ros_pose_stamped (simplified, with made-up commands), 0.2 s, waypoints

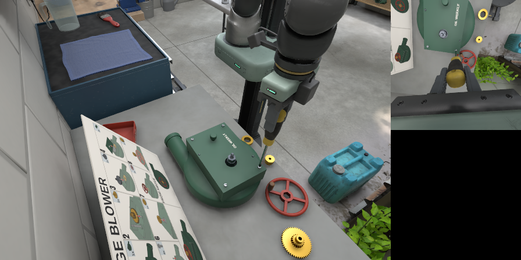R 399 552 292, 0 1 -100, -98 -22 0, 32. Camera 704 757 629, -32 -59 -74, -87 50 -2
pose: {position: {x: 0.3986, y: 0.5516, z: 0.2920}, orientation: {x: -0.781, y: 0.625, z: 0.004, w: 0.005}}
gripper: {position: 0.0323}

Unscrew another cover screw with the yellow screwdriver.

pose: {position: {x: 0.3985, y: 0.5516, z: 0.2890}, orientation: {x: -0.751, y: 0.660, z: 0.004, w: 0.005}}
gripper: {position: 0.0225}
